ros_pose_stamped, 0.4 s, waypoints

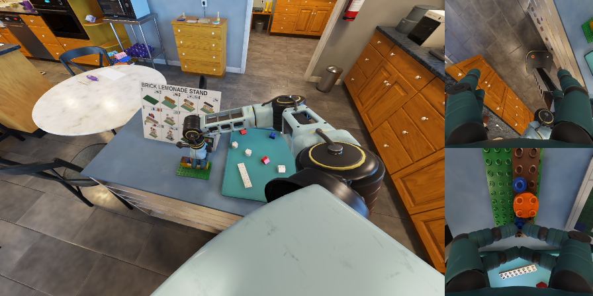R 442 -222 68, -1 -4 -100, 64 -77 2, 5, tips 19 -9 109, 19 12 110, -19 6 107, -19 -6 107. L 355 354 565, 0 0 -100, 0 -100 0, 112, tips 19 66 131, 19 -66 131, -19 -66 131, -19 66 131. Base. Head -41 52. Camera 109 -49 646, 46 -40 -79, -66 -75 0
right_pose: {position: {x: 0.4423, y: -0.2216, z: 0.0675}, orientation: {x: 0.941, y: 0.339, z: -0.013, w: 0.017}}
right_gripper: {position: 0.0051}
right_thumb: {thumb_x: 0.0186, thumb_y: -0.0094, thumb_z: 0.1092}
right_index: {index_x: 0.0186, index_y: 0.0119, index_z: 0.1096}
right_middle: {middle_x: -0.0186, middle_y: 0.0061, middle_z: 0.1070}
right_ring: {ring_x: -0.0186, ring_y: -0.0055, ring_z: 0.1071}
left_pose: {position: {x: 0.3549, y: 0.3539, z: 0.5645}, orientation: {x: 1.000, y: 0.000, z: -0.001, w: 0.000}}
left_gripper: {position: 0.1117}
left_thumb: {thumb_x: 0.0186, thumb_y: 0.0661, thumb_z: 0.1311}
left_index: {index_x: 0.0186, index_y: -0.0661, index_z: 0.1310}
left_middle: {middle_x: -0.0186, middle_y: -0.0661, middle_z: 0.1310}
left_ring: {ring_x: -0.0186, ring_y: 0.0661, ring_z: 0.1311}
base: {forward: 0.0000, left: 0.0000, turn_left: 0.000}
head: {pan: -0.722, tilt: 0.915}

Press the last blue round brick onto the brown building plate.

right_pose: {position: {x: 0.4433, y: -0.2213, z: 0.0631}, orientation: {x: 0.941, y: 0.339, z: -0.013, w: 0.017}}
right_gripper: {position: 0.0000}
right_thumb: {thumb_x: 0.0186, thumb_y: -0.0043, thumb_z: 0.1057}
right_index: {index_x: 0.0186, index_y: 0.0019, index_z: 0.1026}
right_middle: {middle_x: -0.0186, middle_y: 0.0021, middle_z: 0.1042}
right_ring: {ring_x: -0.0186, ring_y: -0.0009, ring_z: 0.1036}
left_pose: {position: {x: 0.3550, y: 0.3540, z: 0.5645}, orientation: {x: 1.000, y: 0.000, z: -0.002, w: 0.001}}
base: {forward: 0.0001, left: -0.0001, turn_left: 0.000}
head: {pan: -0.719, tilt: 0.915}
